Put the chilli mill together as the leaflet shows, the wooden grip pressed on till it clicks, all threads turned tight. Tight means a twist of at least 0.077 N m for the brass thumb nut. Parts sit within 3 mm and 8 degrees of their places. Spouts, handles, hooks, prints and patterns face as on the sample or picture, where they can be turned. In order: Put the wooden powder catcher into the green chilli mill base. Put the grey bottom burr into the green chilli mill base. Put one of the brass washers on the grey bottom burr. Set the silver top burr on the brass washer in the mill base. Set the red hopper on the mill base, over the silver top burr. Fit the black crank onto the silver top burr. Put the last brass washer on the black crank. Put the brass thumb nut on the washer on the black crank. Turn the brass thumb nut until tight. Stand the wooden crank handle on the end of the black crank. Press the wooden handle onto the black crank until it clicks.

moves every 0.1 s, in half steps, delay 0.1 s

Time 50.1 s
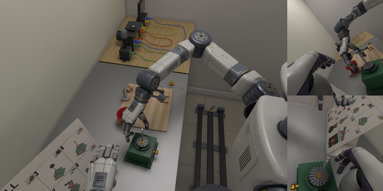C546 R494676368516596478419500441078t517497624i520601625m505578623r490541566l479539560e563625453 L476656323504582557495557418096t515512623i521394624m504394625r487393622l472396602e523666225

Rt498497499m500511500
Rm500506500
hold
hold
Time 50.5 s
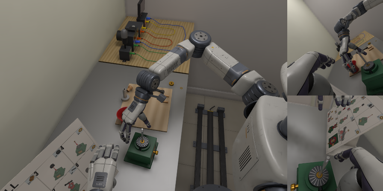C546 R494676368516596478419500441096t515488623i524604625m506606626r490540566l479539560e563625453 L476656323504582557495557418096t515512623i521394624m504394625r487393622l472396602e523666225

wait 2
R491502522502498502500t500513502i500492501m500492500
R484506547505496503500t500517502i500489501m500488500
R476506575507496505500t499515501i500491500m500489500
R473504592507494505500t499510500i500496498m500489500
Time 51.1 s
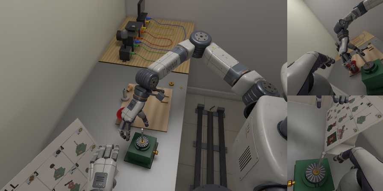C546 R492677373515597480420500440084t516498625i524596627m506599626r490540566l479539560e564626454 L476656323504582557495557418096t515512623i521394624m504394625r487393622l472396602e523666225

R472502600507494507500t500511500i500494499m500488500e528512520
R474502600507494507500t500513500i500491500m500488500e523510516
R474500600509494507500t500511500i500489500m500488500e523508514
R477502601509494507500t500509500i500489500m500488500e516512511
